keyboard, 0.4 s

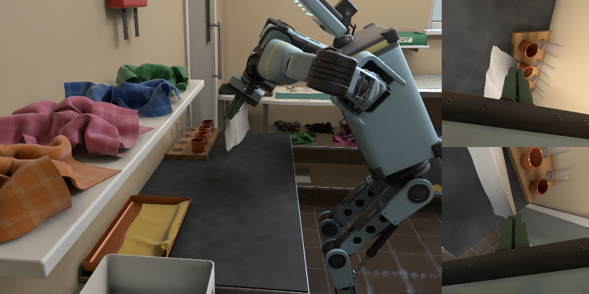R 100 345 1464, -49 86 17, -81 -52 28, 2. L 27 346 1259, -49 86 16, -82 -51 27, 2. Base. Camera 498, 0 34 94, 100 1 0

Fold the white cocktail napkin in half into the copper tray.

R> a10 r7 s7 i2 e2 j6 x2 L> a18 r7 s4 i2 e3 j5 x2
